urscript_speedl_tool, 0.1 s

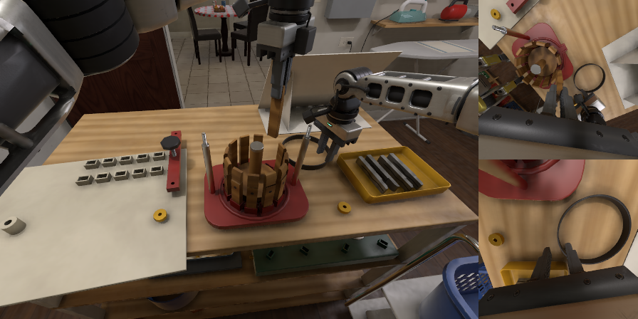R 250 396 433, 0 100 0, -38 0 93, 28. L 81 184 393, 1 100 0, 62 -1 78, 9. Base. Head 5 44. Camera 462, 0 70 72, 100 0 0

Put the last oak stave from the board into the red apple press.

speedl(in_tool([0.000, 0.000, 0.000, 0.00, 0.00, 0.00]), a=5) # right
rq_move(190) # right
speedl(in_tool([-0.001, -0.002, 0.153, 0.00, 0.00, 0.00]), a=5) # left
rq_move(255) # left
set_base([0.000, 0.000, 0.00])
set_head([0.00, 0.00])
